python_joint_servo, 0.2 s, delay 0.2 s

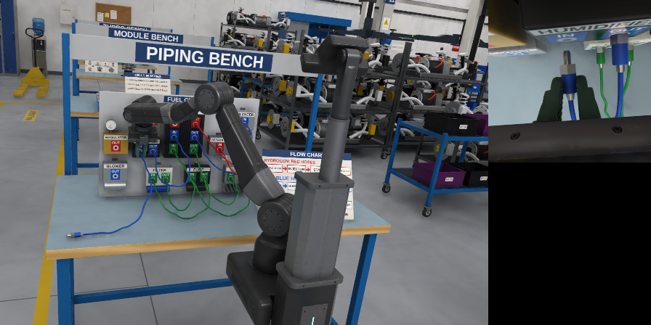R joints -41 48 52 -14 65 45, 660 366 227, 34 0 -94, 0 -100 0, 15. Torso joints 489. Base. Camera -1044 588 753, 89 -35 -30, -34 -94 11
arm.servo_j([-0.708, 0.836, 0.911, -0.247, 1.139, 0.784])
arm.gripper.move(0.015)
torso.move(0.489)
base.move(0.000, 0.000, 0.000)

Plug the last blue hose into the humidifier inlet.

arm.servo_j([-0.703, 0.841, 0.902, -0.245, 1.142, 0.779])
arm.gripper.move(0.000)
